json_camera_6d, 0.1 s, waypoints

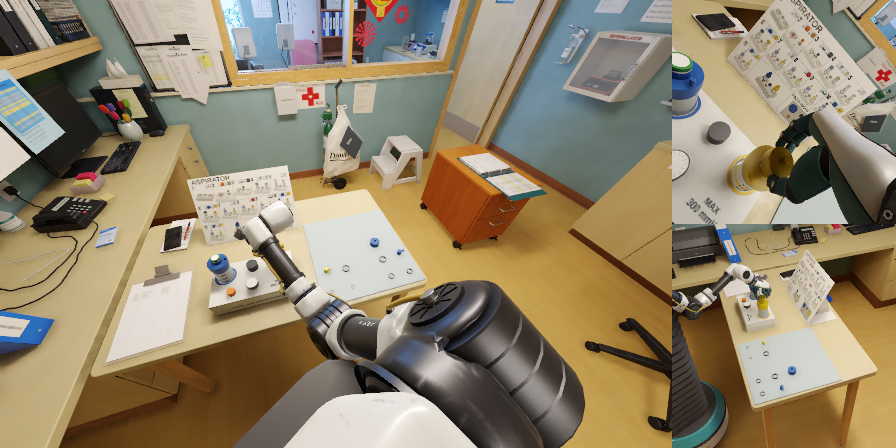R -223 63 792, 0 71 71, -52 -61 60, 34, tips 15 20 124, 24 69 125, 7 69 125, -10 43 56, -22 41 51. Base. Head -43 45. Camera 1562, 0 -70 -71
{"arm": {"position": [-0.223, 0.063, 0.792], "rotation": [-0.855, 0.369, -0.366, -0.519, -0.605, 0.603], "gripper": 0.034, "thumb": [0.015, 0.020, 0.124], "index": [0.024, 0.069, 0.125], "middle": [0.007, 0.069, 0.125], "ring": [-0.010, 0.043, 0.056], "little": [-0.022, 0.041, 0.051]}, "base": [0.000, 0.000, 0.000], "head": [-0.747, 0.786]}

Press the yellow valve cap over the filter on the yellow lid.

{"arm": {"position": [-0.222, 0.067, 0.797], "rotation": [-0.859, 0.366, -0.358, -0.512, -0.612, 0.602], "gripper": 0.019, "thumb": [0.016, 0.041, 0.120], "index": [0.023, 0.060, 0.123], "middle": [0.006, 0.057, 0.121], "ring": [-0.010, 0.043, 0.056], "little": [-0.021, 0.041, 0.051]}, "base": [0.000, 0.001, 0.001], "head": [-0.737, 0.787]}
